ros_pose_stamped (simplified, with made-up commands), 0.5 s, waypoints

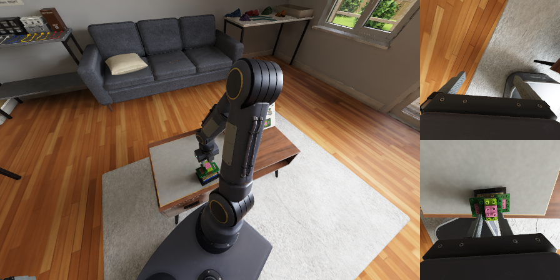R 289 -338 592, 0 0 -100, -34 -94 0, 34. L 422 435 598, 0 0 -100, 0 -100 0, 110. Base. Head -49 50. Camera 24 -61 1244, 42 -48 -77, -75 -66 0
right_pose: {position: {x: 0.2887, y: -0.3382, z: 0.5919}, orientation: {x: 0.985, y: -0.171, z: 0.001, w: 0.001}}
right_gripper: {position: 0.0344}
left_pose: {position: {x: 0.4217, y: 0.4354, z: 0.5977}, orientation: {x: -1.000, y: 0.000, z: 0.001, w: 0.001}}
left_gripper: {position: 0.1100}
base: {forward: 0.0000, left: 0.0000, turn_left: 0.000}
head: {pan: -0.847, tilt: 0.877}

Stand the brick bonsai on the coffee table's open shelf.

right_pose: {position: {x: 0.2880, y: -0.3356, z: 0.5936}, orientation: {x: 0.985, y: -0.171, z: 0.001, w: 0.001}}
left_pose: {position: {x: 0.4207, y: 0.4381, z: 0.5965}, orientation: {x: -1.000, y: 0.000, z: 0.001, w: -0.001}}
base: {forward: -0.0214, left: 0.0805, turn_left: -0.001}
